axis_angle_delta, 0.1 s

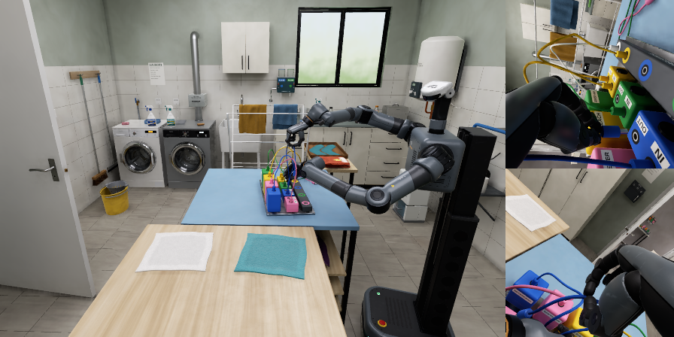R 706 83 325, 13 4 -99, 91 39 14, 0, tips 18 36 108, 24 51 110, 6 45 63, -14 43 56. L 723 49 137, 69 0 -72, -25 94 -24, 0, tips 16 -37 125, 24 -52 125, 6 -47 124, -13 -47 121. Base. Camera 459 1540 736, 28 -90 -34, -95 -30 0

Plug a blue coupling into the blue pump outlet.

right position: 0.7 0.1 -0.1; rotation: 0.27 -0.63 0.73 1.1; thumb: 0.1 1.2 -0.6; index: -0.1 -1.2 -0.8; middle: 0.0 0.0 0.0; ring: 0.0 0.0 0.0
left position: 0.6 0.1 -0.1; rotation: 0.05 -0.99 0.16 0.4; thumb: 0.1 -1.1 -0.3; index: -0.1 0.9 -0.3; middle: 0.0 0.1 0.0; ring: 0.0 0.0 0.0
base: 0.0 0.0 0.0
